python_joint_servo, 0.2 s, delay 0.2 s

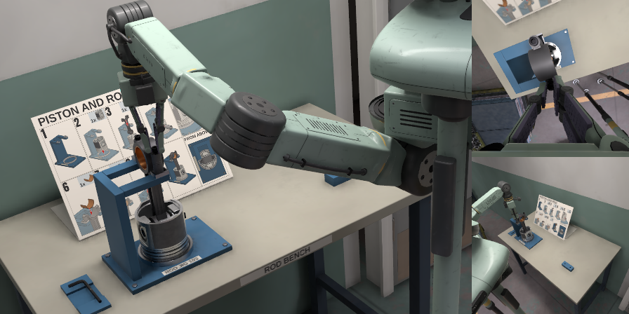R joints -70 117 74 90 62 104 17, 687 156 1054, 0 0 -100, -70 -72 0, 11. Torso joints 610. Base. Camera -239 1142 1711, 53 -71 -47, -83 -54 -11
arm.servo_j([-1.225, 2.035, 1.298, 1.579, 1.090, 1.812, 0.295])
arm.gripper.move(0.011)
torso.move(0.610)
base.move(0.000, 0.000, 0.000)

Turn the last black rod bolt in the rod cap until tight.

arm.servo_j([-1.181, 1.915, 1.190, 1.581, 1.201, 1.925, 1.203])
arm.gripper.move(0.000)
